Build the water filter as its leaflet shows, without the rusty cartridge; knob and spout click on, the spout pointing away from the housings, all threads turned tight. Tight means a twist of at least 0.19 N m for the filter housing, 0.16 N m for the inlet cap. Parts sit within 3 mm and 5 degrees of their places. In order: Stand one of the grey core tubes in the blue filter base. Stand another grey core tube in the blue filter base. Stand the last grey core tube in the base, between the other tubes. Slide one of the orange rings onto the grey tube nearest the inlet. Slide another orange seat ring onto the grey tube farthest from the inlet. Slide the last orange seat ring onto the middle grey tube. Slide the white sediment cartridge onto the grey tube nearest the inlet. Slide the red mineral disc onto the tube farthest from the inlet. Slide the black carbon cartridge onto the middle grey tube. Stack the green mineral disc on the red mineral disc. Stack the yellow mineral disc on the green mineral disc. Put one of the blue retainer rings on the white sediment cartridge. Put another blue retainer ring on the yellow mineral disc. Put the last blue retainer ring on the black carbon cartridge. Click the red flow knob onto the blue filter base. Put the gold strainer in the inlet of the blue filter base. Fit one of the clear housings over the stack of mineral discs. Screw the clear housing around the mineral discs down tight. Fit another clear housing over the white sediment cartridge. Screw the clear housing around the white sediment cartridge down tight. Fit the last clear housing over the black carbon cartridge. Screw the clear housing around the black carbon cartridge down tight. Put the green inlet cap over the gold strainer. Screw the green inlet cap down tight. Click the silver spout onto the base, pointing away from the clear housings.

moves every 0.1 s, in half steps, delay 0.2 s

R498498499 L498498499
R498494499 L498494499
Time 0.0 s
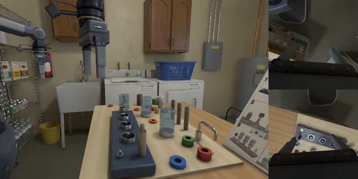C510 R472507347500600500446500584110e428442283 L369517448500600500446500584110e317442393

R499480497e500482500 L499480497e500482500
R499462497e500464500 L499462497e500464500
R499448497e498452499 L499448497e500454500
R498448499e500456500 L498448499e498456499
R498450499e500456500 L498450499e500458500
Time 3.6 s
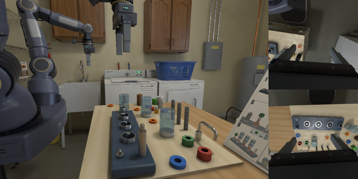C510 R490490367500600500473500596110e430425318 L421501493500600500472500596110e355425455

E531495
hold
hold
hold
hold
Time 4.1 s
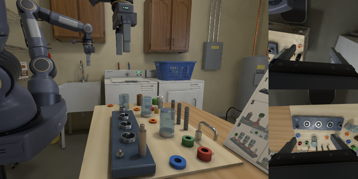C510 R490490367500600500473500596110e430425318 L421501493500600500472500596110e355426455

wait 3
R504508480502492492500 L523502492502510492500
R510518457504482485500 L550506485502522484500
R515528434509472476500 L577510476503534474500
R518534422515466471500 L594512471503542468500
R518536416517462470500 L603514467502546465500
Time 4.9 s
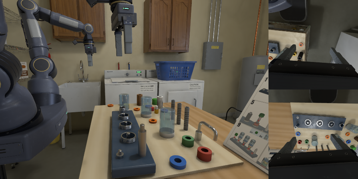C510 R491492364505600501467500594110e426424316 L426501492505600501480500598110e356425456

R518536416517462470500 L605512468500546465500
R519536418518462472500 L605512468496546463500
R518532424520464474500 L599510468493544467500
R514526435518470480500 L585508472494538471500
R509518453513478483500 L562506478496528478500
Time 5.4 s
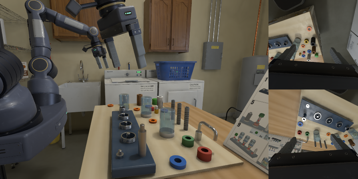C510 R497503341528593524436499577110e408424310 L455505483535593491523501597110e367424462

R503510476507486491500 L532502490498514487500
R498504491501494496500 L509500496
hold
hold
hold
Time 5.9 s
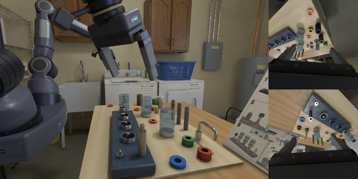C510 R499506333532588536426500567110e408424310 L466507480544588482539499592110e373424464

R498498499
R496496499 L496498499
hold
hold
hold
R516508517498500501460 L513508489500498506460
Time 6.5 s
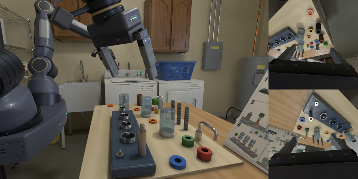C510 R499506333532588535426500567110e407424310 L466506480545588482539499592110e373424464

R537516538495500505460 L532518476504494514460
R560526561491500508460 L554530463507488519460
R573532573491500510500 L566536457508484523500
R579534581491500510500 L572540452509484526460
R580534583490500507460 L573540450509484527471
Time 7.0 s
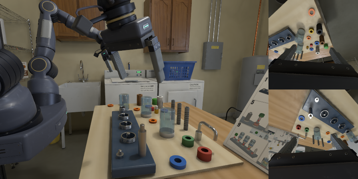C510 R508510342528591532426500567108e424425313 L474511474536592487533500594093e386425465

R578534583490500507460 L569542449507484527500
R577534580490500507466 L566546450505484524500
R577532580490498507500 L563556454506484523500
R579532581490498507500 L558568456504486522500
R581534581489500509500 L548588464503488520500
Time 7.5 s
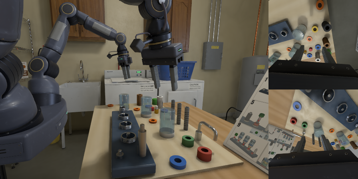C510 R529519363520595523425500567038e452432327 L493523461514599497519500598057e417431459

R581536581489500509500 L537602473502492515500
R577536580490500507500 L519610485502494509500
R568538574492500506500 L509610492
R545544548495500503500 L501588498
R522546525498500501500 L498562499
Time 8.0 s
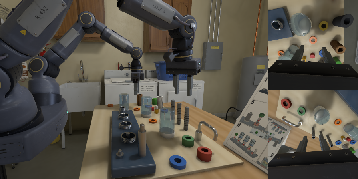C510 R550529384511599513425500566038e475453349 L503548454499600500511500599057e440446454

R509530507 L496530499
hold
L498500499
hold
hold
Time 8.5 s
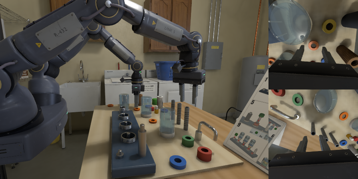C510 R555537389510599511425500566038e479460353 L503560454500600500511500599057e443450454

hold
R495524496
R493550496
R493562496
R496550499
R498530499
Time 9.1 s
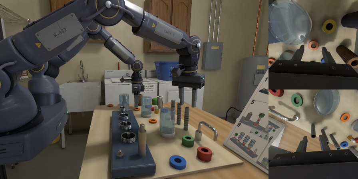C510 R555544389510599511425500566038e480462353 L503560454500600500511500599057e443450454

hold
R498498499
hold
R498498499500500500476
R498498499
hold
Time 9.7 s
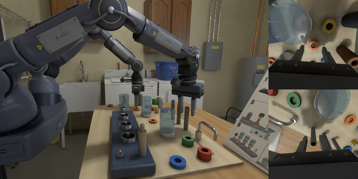C510 R555549389510599511425500566038e481463353 L503560454500600500511500599057e443450454

hold
hold
hold
R498494499
R498476499
R498450499
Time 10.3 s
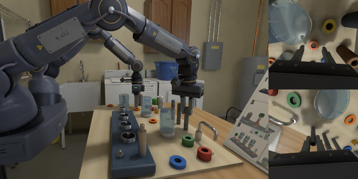C510 R555549389510599511425500566018e481463353 L503560454500600500511500599057e443450454

R496422501
R492404498
R482390491
R464388481500502500500
R435410465500504500500
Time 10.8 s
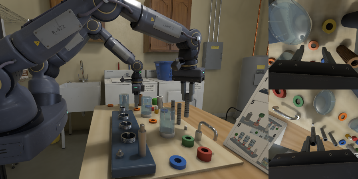C510 R553529388510599512425500566018e476455351 L503560454500600500511500599057e443450454

R410438449500506500500
R395470439499508502500e415420449
R388494439499508502500e415432449
R388508439499508502500
R386510434499508502500
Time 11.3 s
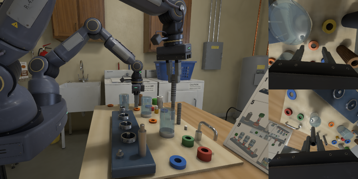C510 R531516376511599511429500570018e456434338 L503560454500600500511500599057e443450454

R385508436499508502500
R390512440500508500500
R398532442498506499500
R416552453499504502500
R444564470499504502500
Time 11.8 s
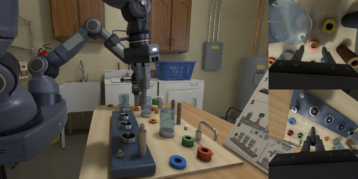C510 R503520359512599510434500575018e434425323 L503560454500600500511500599057e443450454

R473558486
R491536495
hold
hold
hold
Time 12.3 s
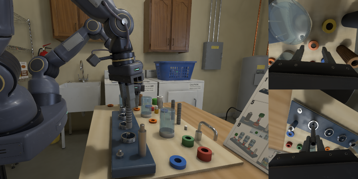C510 R496532355511599510435500576018e434425322 L503560454500600500511500599057e443450454

R496512501
R495524503
R496534501
R496532499
R496532499
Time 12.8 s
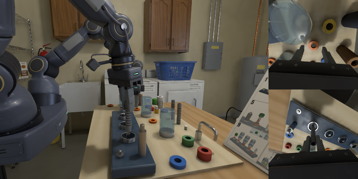C510 R495536355511599510435500576018e436426323 L503560454500600500511500599057e443450454

R498528501
R498516501
hold
hold
hold
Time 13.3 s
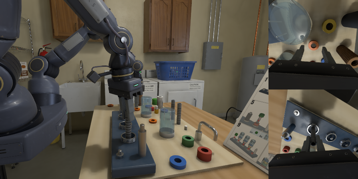C510 R495542355512599510435500576018e440427325 L503560454500600500511500599057e443450454

R498500499500500500520
hold
hold
hold
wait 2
R498480501
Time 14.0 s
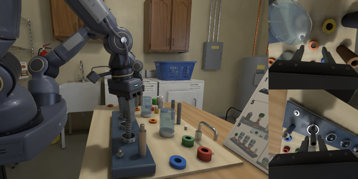C510 R495542355511599510435500576038e440427325 L503560454500600500511500599057e443450454

R499450502
R512424516501498498500
R532410540501494498500
R554428567503490497500
R572466589505486497500
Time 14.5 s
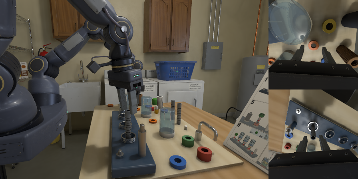C510 R497531357512599510434500575038e435425323 L503560454500600500511500599057e443450454

R585496603505484495500
R588510606505484495500
R584512605506484493500
R586512606506484493500
R588512606506484493500
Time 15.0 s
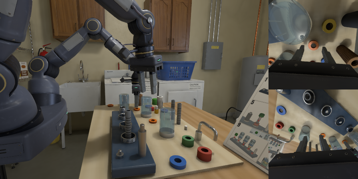C510 R517525381513598516425500566038e452432337 L503560454500600500511500599057e443450454

R587514604506484493500
R586516606506484493500
R582516598507486496500
R566526581507488496500
R544542550
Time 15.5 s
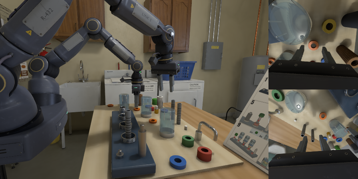C510 R540529409515596522416500555038e471450356 L503560454500600500511500599057e443450454

R519540522501496496500
R505522505
hold
hold
hold
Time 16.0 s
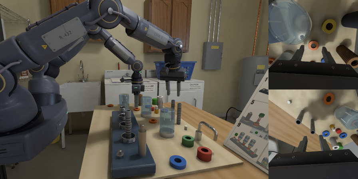C510 R548536419515596525414500551038e476459361 L503560454500600500511500599057e443450454

R500526500
R498552499
R499564498
R499556498
R497534497
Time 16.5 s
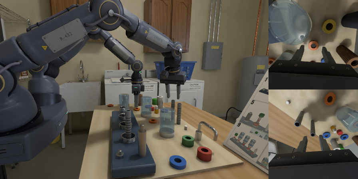C510 R548543419515596525414500551038e478462362 L503560454500600500511500599057e443450454

hold
R498496499
hold
R498498499502502501476
hold
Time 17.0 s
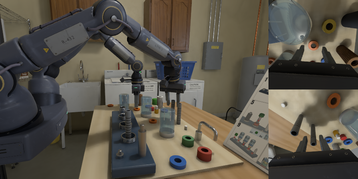C510 R548549419515596525414500551038e479464362 L503560454500600500511500599057e443450454

R498498499500500500500
hold
hold
hold
R498494499
